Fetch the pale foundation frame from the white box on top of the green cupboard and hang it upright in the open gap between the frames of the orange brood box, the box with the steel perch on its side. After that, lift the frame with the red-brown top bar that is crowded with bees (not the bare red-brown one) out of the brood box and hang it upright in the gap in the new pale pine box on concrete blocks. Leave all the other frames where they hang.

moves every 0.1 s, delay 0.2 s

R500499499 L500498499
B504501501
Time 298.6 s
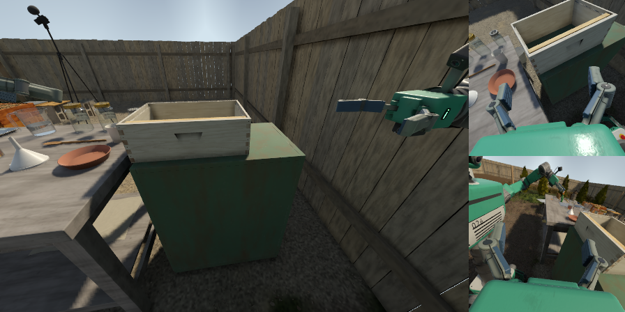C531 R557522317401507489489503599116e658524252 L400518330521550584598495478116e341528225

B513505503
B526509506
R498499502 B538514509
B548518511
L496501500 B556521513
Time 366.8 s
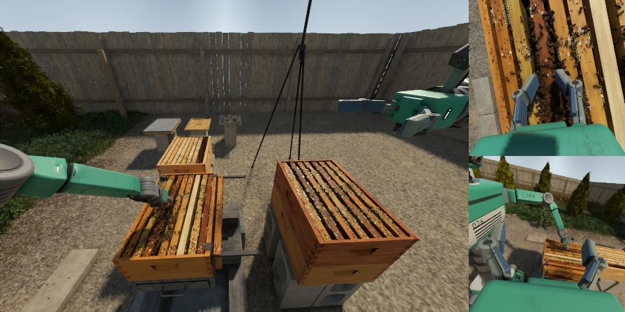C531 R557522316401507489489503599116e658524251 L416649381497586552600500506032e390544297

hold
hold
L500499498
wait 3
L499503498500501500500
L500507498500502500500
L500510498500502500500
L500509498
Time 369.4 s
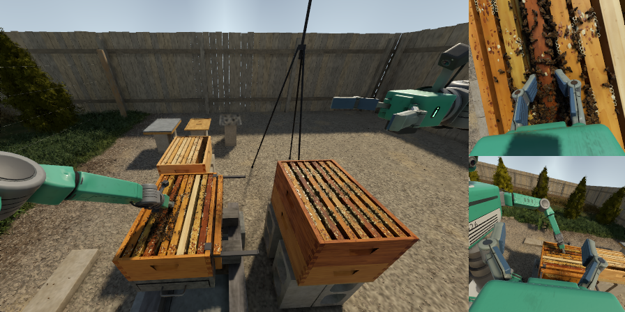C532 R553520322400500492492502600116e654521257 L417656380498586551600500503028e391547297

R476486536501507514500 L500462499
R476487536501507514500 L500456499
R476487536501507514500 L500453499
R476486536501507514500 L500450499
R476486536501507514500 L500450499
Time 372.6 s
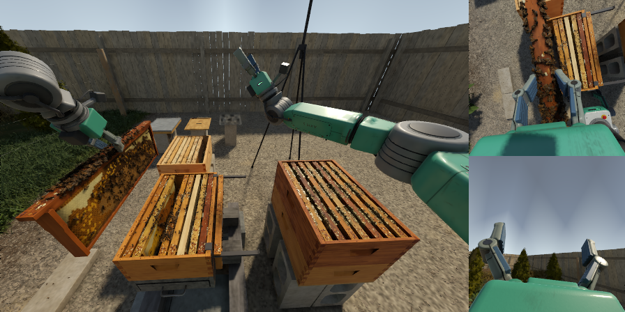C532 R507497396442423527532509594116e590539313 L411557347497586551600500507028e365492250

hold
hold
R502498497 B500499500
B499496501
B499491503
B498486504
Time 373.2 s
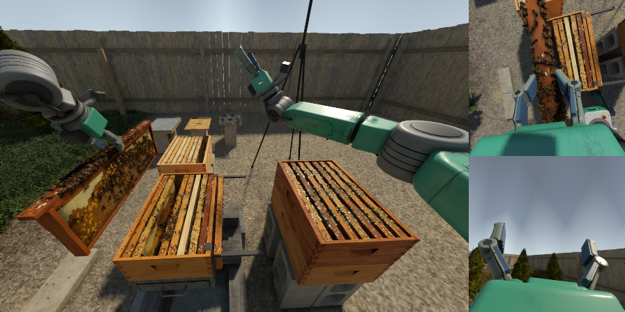C531 R507497396442423527532509594116e591539313 L412557347497586552600500507028e366492250

R505498498500500501500 B497481505
R506499498 B496477507
B496472508
B496468509
B495464510
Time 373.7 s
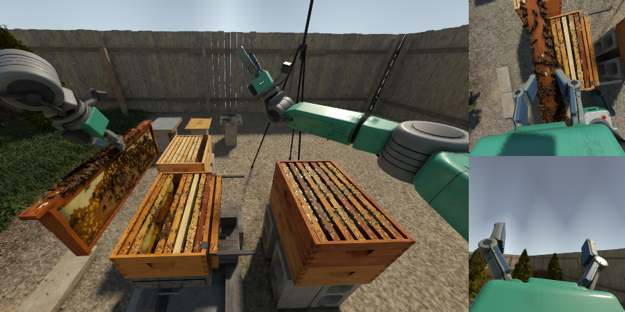C531 R508497396442423527532509594116e594539313 L413557347497586552600500507028e369492250

B494460512
B494456513
B494452514
B493449515
B492445517
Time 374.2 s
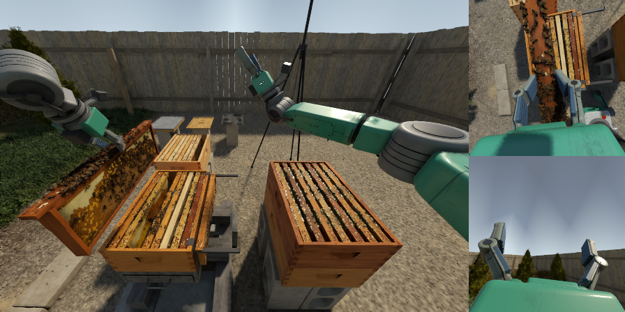C531 R508497396442423527532509594116e594539313 L412557347497586552600500507028e369492250

B492441517
B492437518
B491435519
B491433520
B490431520
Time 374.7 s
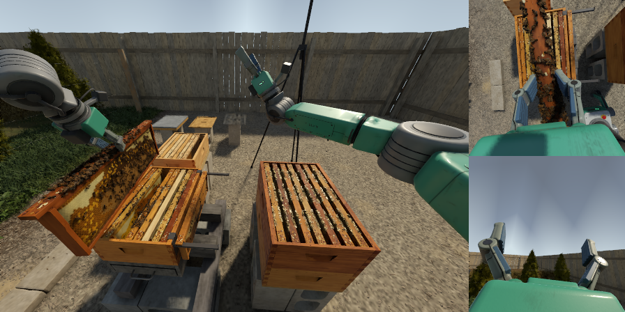C531 R508497396442423527532509594116e595539313 L412557347497586552600500506028e370492250

B490428521
B490426522
L502495498 B491425522
B490423522
B490422523
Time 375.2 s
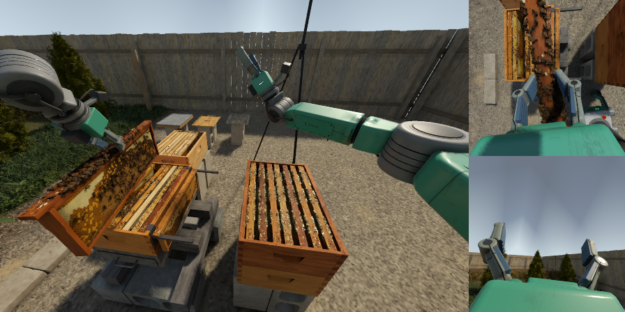C531 R508497396442423527532509594116e595539313 L412557347497586552600500506028e370492250

B490422523
B490421523
B489421523
B489421523
B489421523
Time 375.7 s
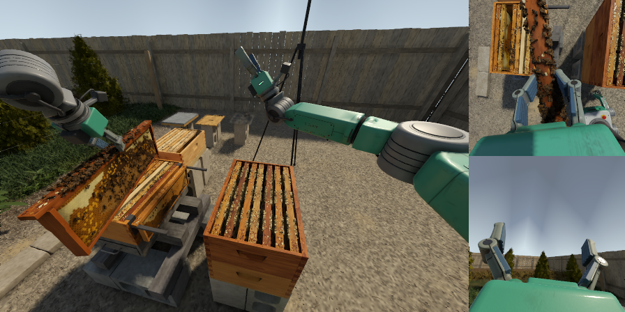C531 R507497396442423527532509594116e594539313 L412557347497586552600500507028e370492249

B490421523
B490423523
B490424522
B490426522
B491428521
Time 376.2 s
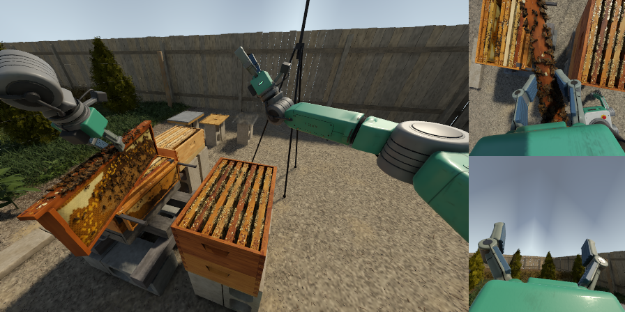C531 R507497396443423527532509594116e594539313 L412557347497586552600500507028e369492249

B491430521
B491432520
B491434519
B492437518
B493437520
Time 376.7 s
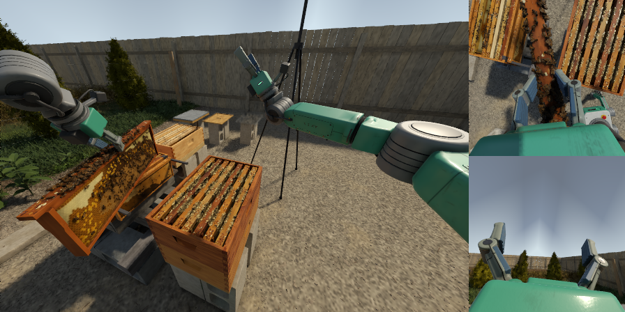C532 R507497396442423527532510594116e593539312 L411557347497586551600500507028e368492249

B493441517
B492445515
B493449516
B493456514
B494462512
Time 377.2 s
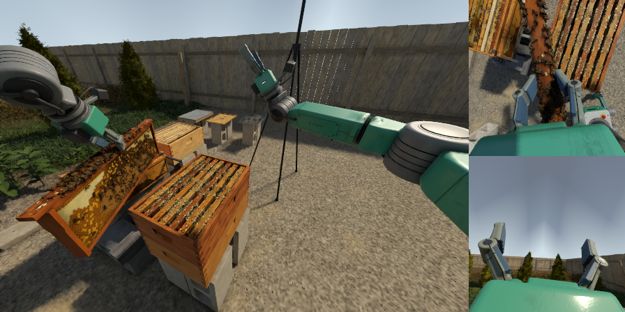C531 R509496395443422526532509594116e592540315 L413554347496585552600501506028e367492251

B495466510
B496469509
B495471508
B496475506
B497479505
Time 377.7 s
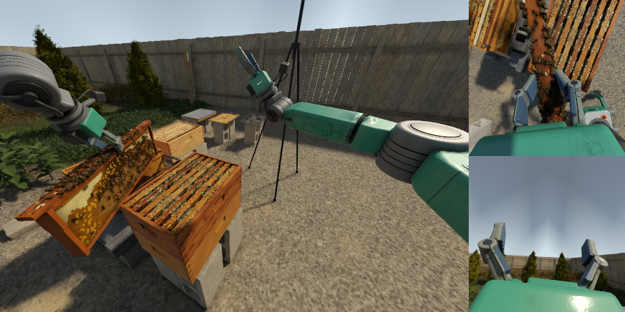C531 R506497395442423527532509594116e591539313 L411557347497586552600500507028e366492250

B498484504
B498489503
hold
B500498501
B502497502
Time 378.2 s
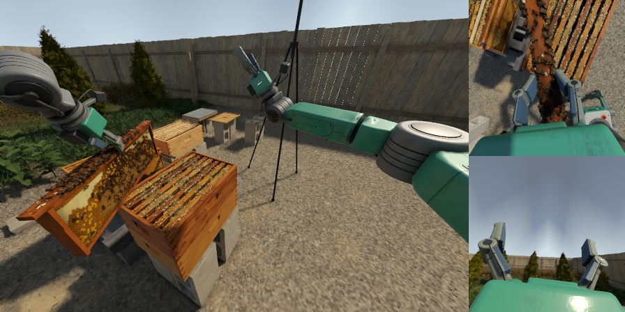C532 R507497396443423527532510594116e589539313 L411556347496586551600500507028e364492250

B505492505
B508487507
B511482509
B513477511
B515473514
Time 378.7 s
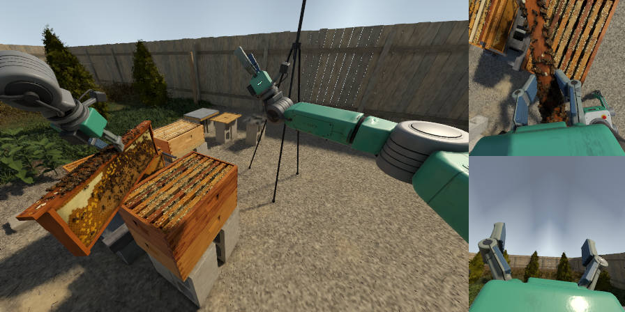C531 R507497396442423527532509594116e593539314 L412557347497586552600500507028e368492251

B518470516
B521467518
B523463520
B525459522
B527456524
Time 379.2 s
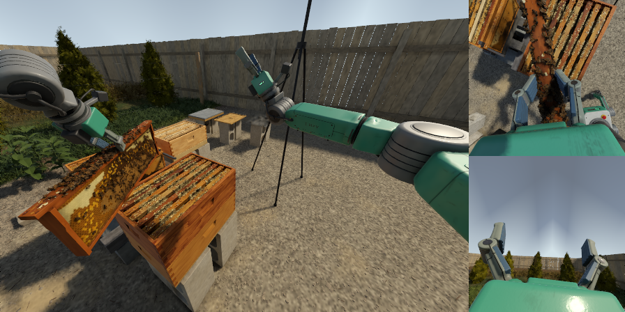C531 R508497396442423527532509594116e593539315 L412557347497586552600500506028e368492251

B529452526
B530447530
B531445530
B534444529
R503500501 B537442531
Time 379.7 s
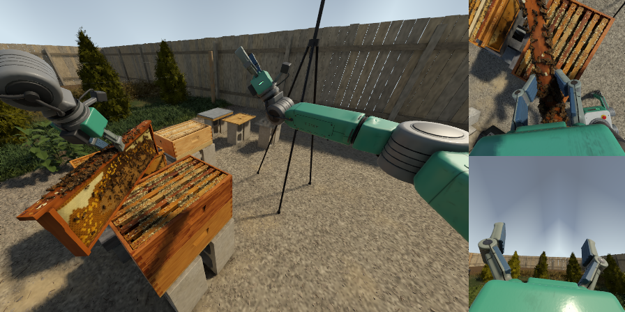C532 R507497395442423527531509594116e593539315 L412557347497586552600500507028e369492251

B539440532
B540437533
B540436534
B541435535
B542434536
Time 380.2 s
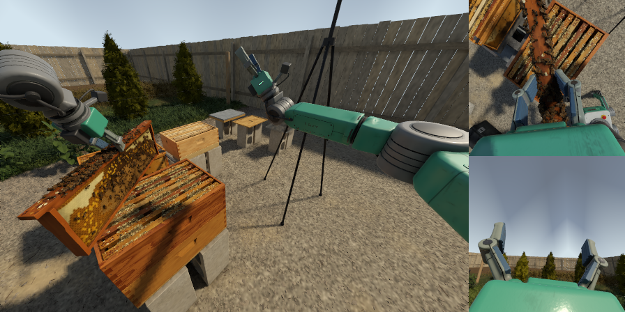C531 R507497396442423527532509594116e593539316 L412557347497586552600500507028e369492251

B542433536
B542433536
B542433536
B542433536
B541433536
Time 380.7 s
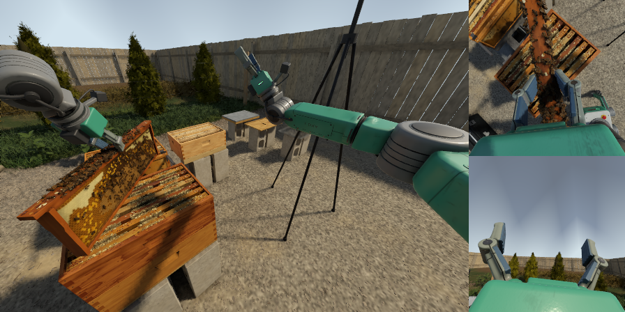C531 R507497396442423527532509594116e593539316 L412557347497586552600500507028e368492251

B541434535
B541435535
B539437534
B538438533
B537440532
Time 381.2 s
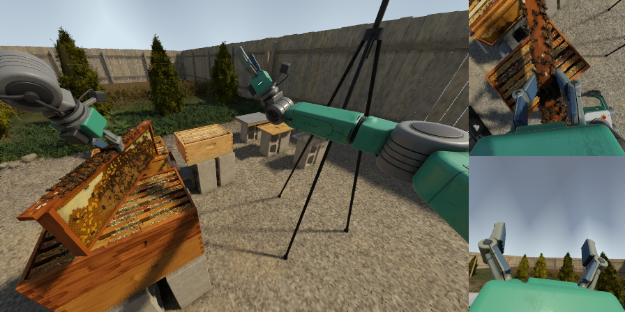C531 R507497396443423527532509594116e592539316 L411556347497586552600500507028e368492251

B536443531
B534445530
B532447528
B531450527
B529454525
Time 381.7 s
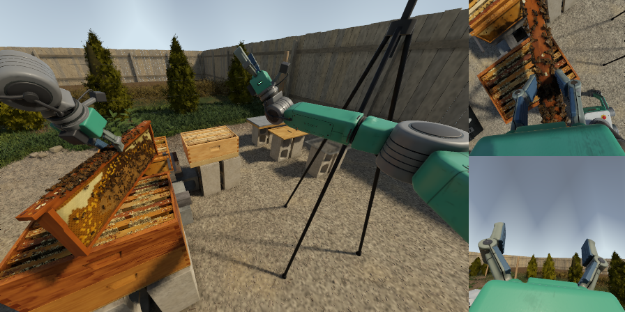C532 R507497396442423527532509594116e592539315 L411557347497586552600500507028e367492250

B527457523
B524460521
B521464519
B519468517
B517472515
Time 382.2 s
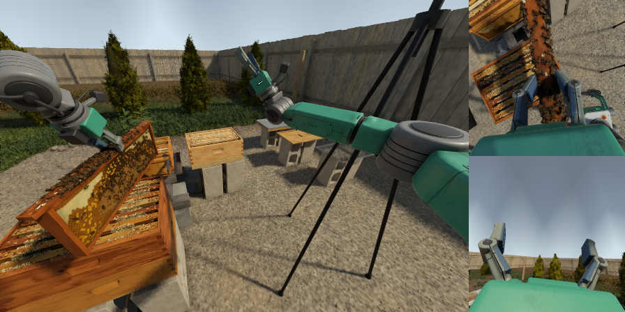C532 R507497396442423527532510594116e591539314 L411557347497586551600500507028e366492250

B514476513
B511480511
B509485508
B507489505
B504494503
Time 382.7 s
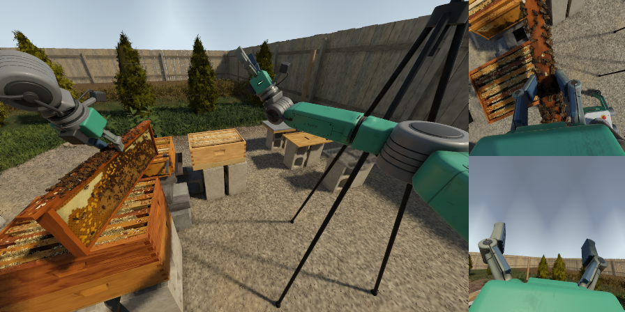C532 R507497396443423527532510594116e590539313 L411556347496586551600500507028e365492250

hold
hold
hold
B503500500
B508500500
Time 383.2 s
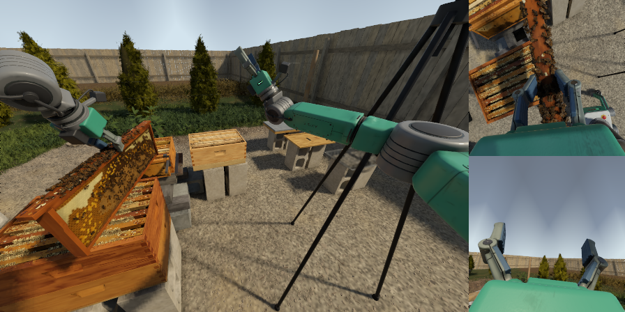C531 R507497395442423527532509594116e590539313 L411556347497586552600500507028e365492250

B515500500
B522500501
B529500501
B535501501
B541501500
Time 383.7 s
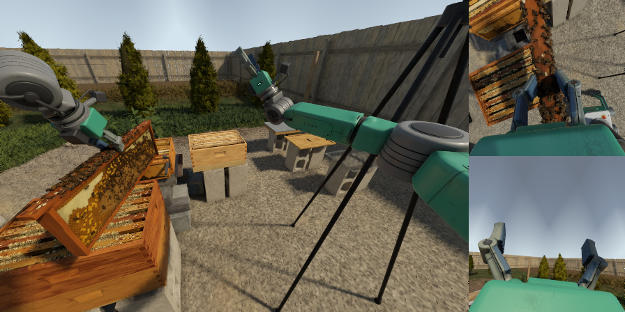C531 R507497396442423527532509594116e590539315 L411557347497586552600500507028e365492253

B547501500
B553501501
B558501501
B562501501
B565501501
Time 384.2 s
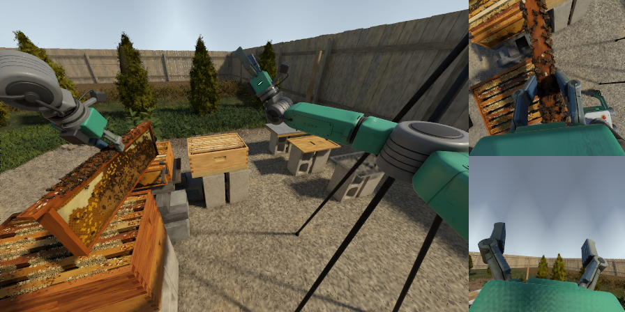C531 R507497396442423527532509594116e590539316 L411557347497586552600500507028e365492254

B569502501
B572502501
B574502501
B576501501
B577501501
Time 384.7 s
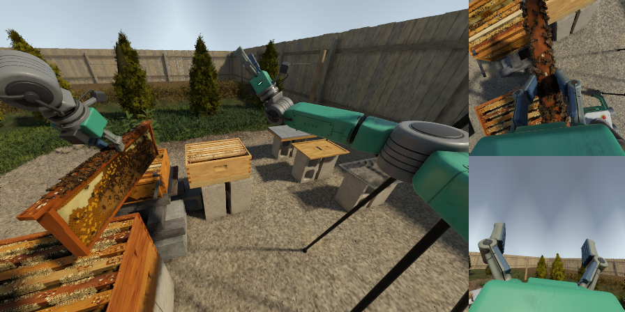C531 R507497396442423527532509594116e590539317 L411557347497586552600500507028e365492254

B578501501
B577502501
B576502501
B574502501
B572501501
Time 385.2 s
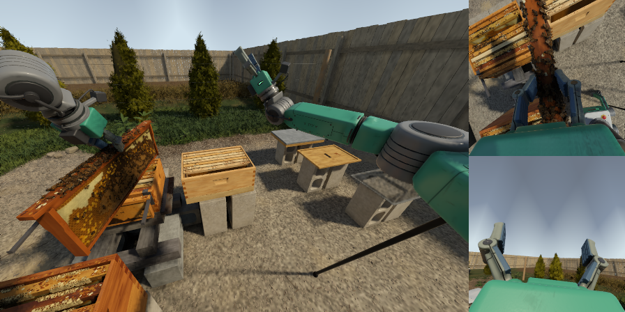C532 R507497396442423527532510594116e590539317 L411557347497586551600500507028e365492254

B570501500
B565501500
B562501501
B558501501
B553501501
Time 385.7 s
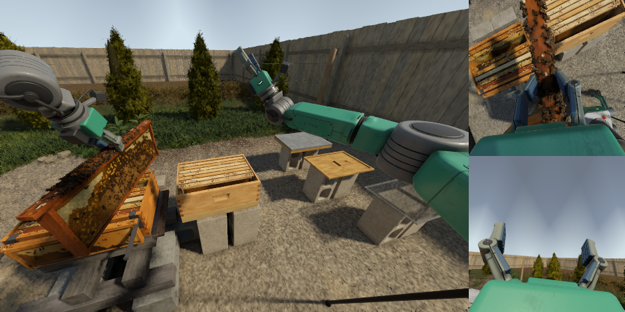C532 R507497396442423527532510594116e590539316 L411557347497586551600500507028e365492253

B547501500
B541501501
B535501501
B529501500
B522500500
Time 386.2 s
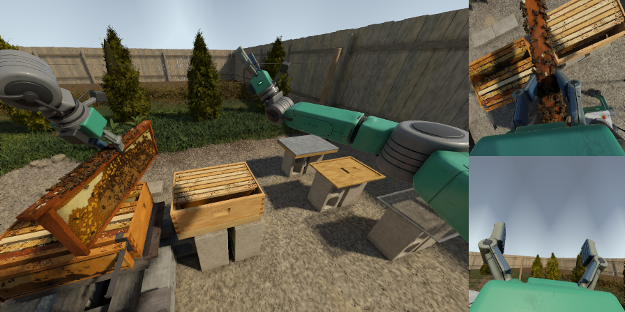C532 R507497395442423527532509594116e590539314 L411557347497586551600500507028e365492251

B515500500
B508500500
B506500502
B513497508
B526494516
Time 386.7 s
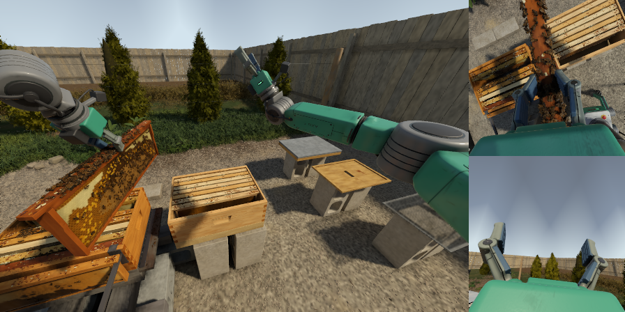C532 R507497395442423527532509594116e591539313 L411557347497586551600500507028e365492250

B540491525
B551489531
B559488536
B563487538
B562487538
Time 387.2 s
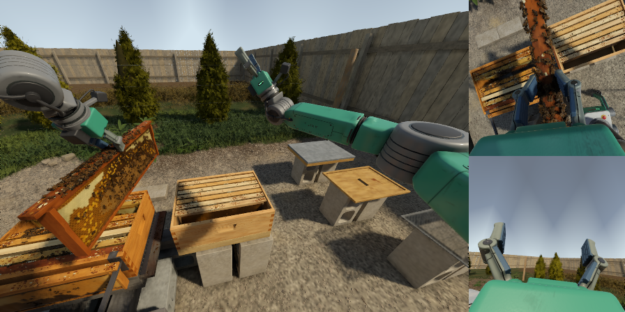C531 R507497396442423527532510594116e590539318 L412557347497586552600500507028e366492252

B559488536
B552490532
B541492525
B528494517
B514497509
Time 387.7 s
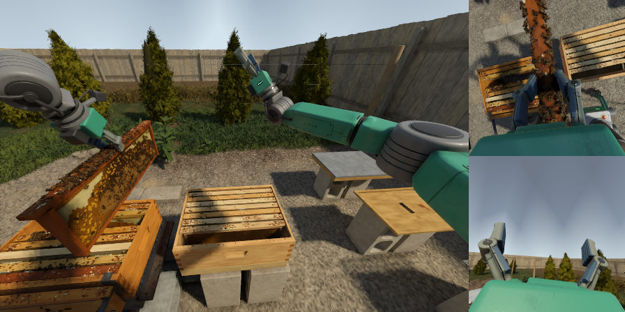C532 R507497396442423527532510594116e589539314 L411557347497586551600500507028e365492250

hold
hold
hold
hold
hold
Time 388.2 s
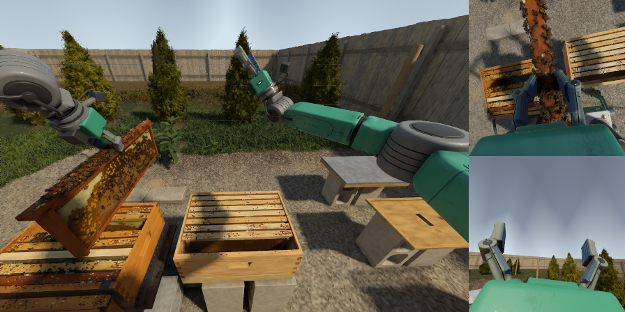C531 R507497395442423527532509594116e590539313 L411556347497586552600500507028e365492250

hold
hold
hold
hold
L511501497500505500500
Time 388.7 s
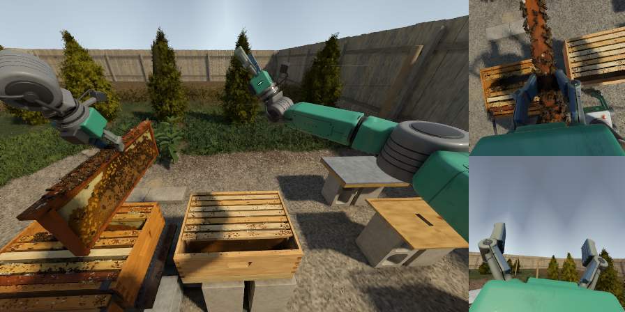C531 R507497396442423527532509594116e591539313 L411557347497586552600500507028e365492250

L522508496500510500500
L533515494500515500500
L539517494501517500500
L542519493500519500500
L542519494500520500500
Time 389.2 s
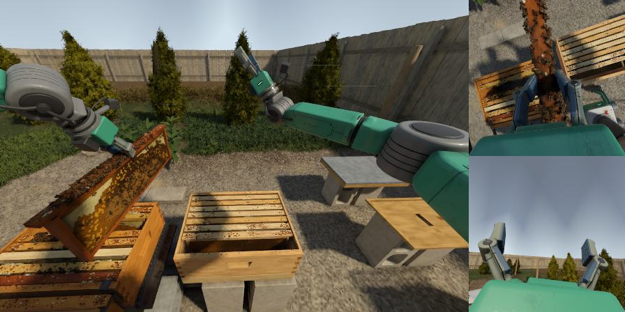C532 R507497396442423527532509594116e591539313 L423563346507585552599500487028e367494255

L541519494500519501500
L541519494500519501500
L541519493500519500500
L541519493500519500500
L540519494500519500500
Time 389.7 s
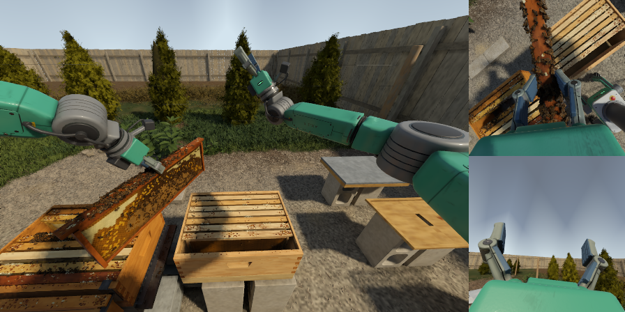C532 R507497396442423527532509594116e590539313 L444576344524586546589500454028e372498266

L541520494500519500500
L540519494500519500500
L540519493500519500500
L540519493500519500500
L541519494501519500500
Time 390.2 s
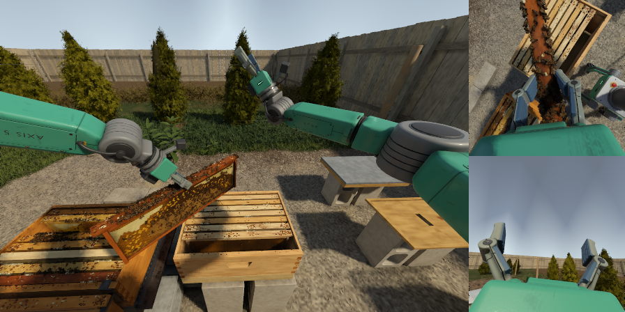C532 R507497396442423527532510594116e590539313 L464588342538586534567500426028e380505279

L541519494501519500500
L540520493500519500500
L539520493500518500500
L539519494500518500500
L540519494501519499500
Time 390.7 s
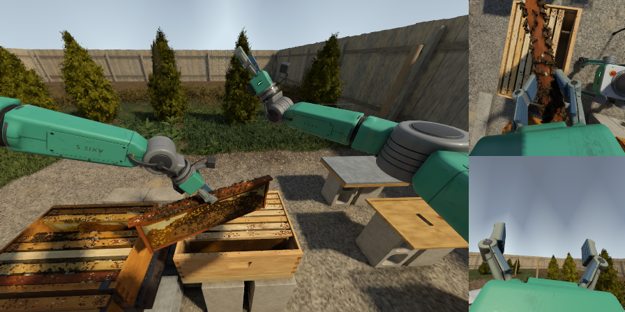C532 R507497395442423527532510594116e590539313 L485600339547586519537500407028e391517292

L539520494501519499500
L532520494501516499500
L524520495500513500500
L514521497500507500500
L508523498
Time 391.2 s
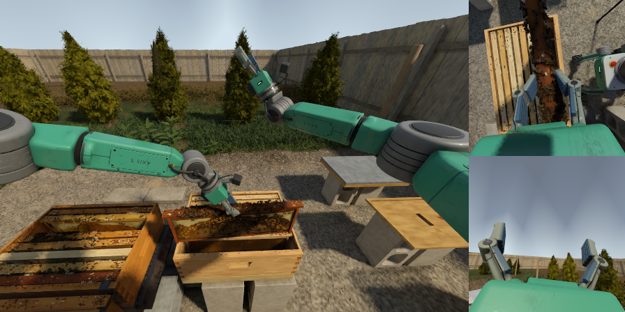C532 R507497395443423527532510594116e590539313 L502612337551586503506500400028e403533301

L502523498
L499524497
L498524499
L498525499
L499526499
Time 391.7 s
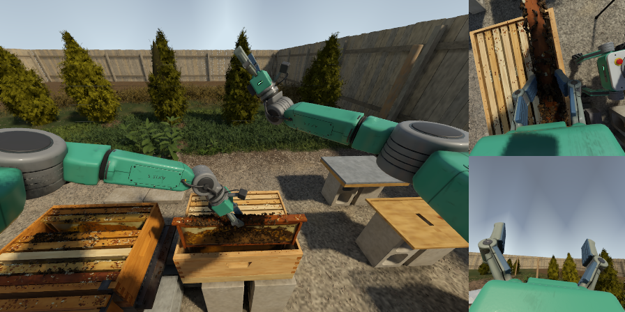C532 R507497395443423527532509594116e590539313 L505627337552586502504500400028e408543303

L499527498
L499528498
L498528498
L498528499
L499527499
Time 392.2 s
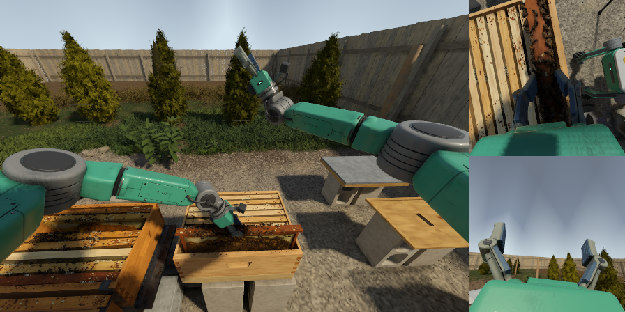C532 R507497395443423527532510594116e590539313 L505643337552586502505500400028e410554303

L499525498
L499521498
L499510499
L499501499
hold
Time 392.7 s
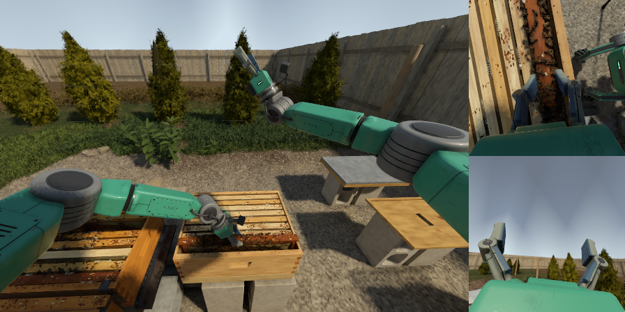C532 R507497395443423527532510594116e590539312 L505657337552586502505500400028e413564302

L499495498
hold
L498497497
L497500497
L496503496
L497505498
L498506498
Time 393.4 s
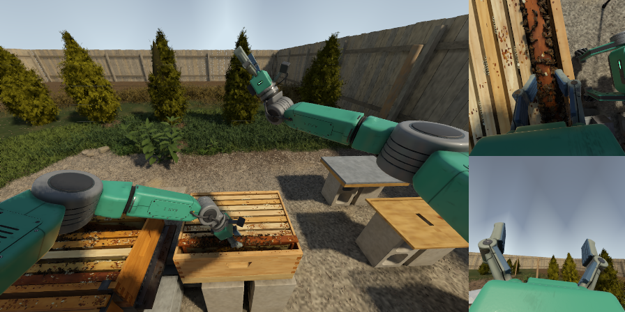C532 R507497395443423527532509594116e590539313 L504658337552586502505500400028e413564302

L499506498
L499506498
L499506499
L500506499
L500506498
